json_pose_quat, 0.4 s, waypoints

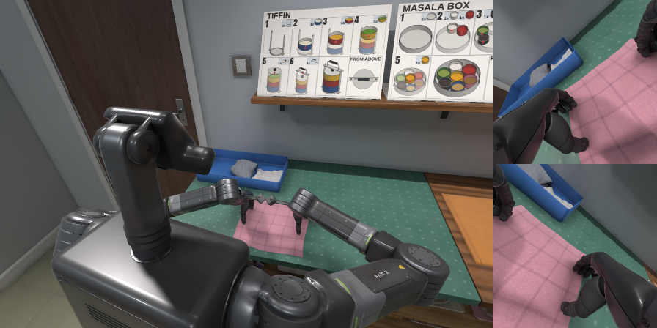R 521 -141 795, 1 0 -100, 99 10 1, 65, tips 15 6 124, 21 87 125, 4 86 125, -13 87 122, -27 90 109. L 500 62 795, 1 0 -100, -99 -10 -1, 65, tips 15 -7 124, 21 -87 125, 4 -87 125, -13 -87 122, -27 -89 109. Base. Camera -151 -273 1509, 75 37 -55, 40 -91 -7
{"right": {"position": [0.521, -0.141, 0.795], "rotation": [0.004, 0.671, 0.742, 0.004], "gripper": 0.065, "thumb": [0.015, 0.006, 0.124], "index": [0.021, 0.087, 0.125], "middle": [0.004, 0.086, 0.125], "ring": [-0.013, 0.087, 0.122], "little": [-0.027, 0.090, 0.109]}, "left": {"position": [0.500, 0.062, 0.795], "rotation": [0.003, -0.742, 0.670, -0.005], "gripper": 0.065, "thumb": [0.015, -0.007, 0.124], "index": [0.021, -0.087, 0.125], "middle": [0.004, -0.087, 0.125], "ring": [-0.013, -0.087, 0.122], "little": [-0.027, -0.089, 0.109]}, "base": [0.000, 0.000, 0.000]}

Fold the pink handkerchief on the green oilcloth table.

{"right": {"position": [0.520, -0.141, 0.792], "rotation": [0.003, 0.671, 0.742, 0.003], "gripper": 0.048, "thumb": [0.015, 0.012, 0.124], "index": [0.021, 0.082, 0.125], "middle": [0.004, 0.081, 0.125], "ring": [-0.013, 0.083, 0.122], "little": [-0.027, 0.086, 0.109]}, "left": {"position": [0.500, 0.062, 0.792], "rotation": [0.003, -0.742, 0.670, -0.003], "gripper": 0.056, "thumb": [0.015, -0.012, 0.124], "index": [0.021, -0.081, 0.125], "middle": [0.004, -0.082, 0.125], "ring": [-0.013, -0.082, 0.122], "little": [-0.027, -0.085, 0.109]}}
